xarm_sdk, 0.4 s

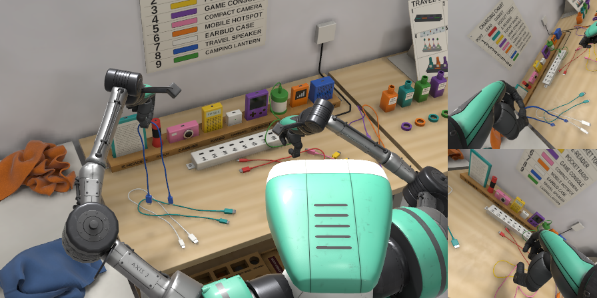R 564 -203 184, 0 0 -100, 100 -1 0, 13, tips 17 28 107, 17 67 108, 6 44 74, -10 40 66, -22 40 59. L 609 169 369, 0 0 -100, -87 50 0, 0, tips 17 -39 107, 19 -52 108, 6 -45 63, -10 -43 56, -22 -42 51. Base. Camera -509 467 1324, 68 -30 -67, -40 -92 1
right.set_servo_cartesian([563.6, -203.2, 183.7, -179.7, -0.1, 89.3])
right.set_gripper_position(112)
right.move_thumb(16.9, 27.6, 106.7)
right.move_index(17.2, 67.0, 107.9)
right.move_middle(5.8, 43.5, 74.2)
right.move_ring(-10.0, 40.3, 65.7)
right.move_little(-21.8, 39.5, 59.4)
left.set_servo_cartesian([608.8, 169.2, 368.7, -180.0, 0.3, -120.0])
left.set_gripper_position(0)
left.move_thumb(17.4, -39.4, 107.2)
left.move_index(19.4, -51.8, 108.0)
left.move_middle(6.3, -44.7, 62.8)
left.move_ring(-10.3, -43.3, 55.9)
left.move_little(-22.1, -42.1, 50.8)
base.move(0.0, 0.0, 0.0)

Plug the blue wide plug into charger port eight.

right.move_thumb(16.9, 27.4, 106.7)
right.move_index(17.0, 66.9, 107.8)
right.move_middle(5.8, 43.6, 74.3)
right.move_ring(-10.0, 40.4, 65.3)
right.move_little(-21.5, 39.6, 58.9)
left.set_servo_cartesian([608.8, 169.2, 368.8, -180.0, 0.3, -120.0])
left.move_thumb(19.4, -53.4, 97.9)
left.move_index(21.3, -40.0, 99.8)
left.move_middle(6.3, -44.5, 62.9)
left.move_ring(-10.8, -43.6, 55.5)
left.move_little(-21.7, -42.0, 50.7)
base.move(0.4, -1.2, 0.0)
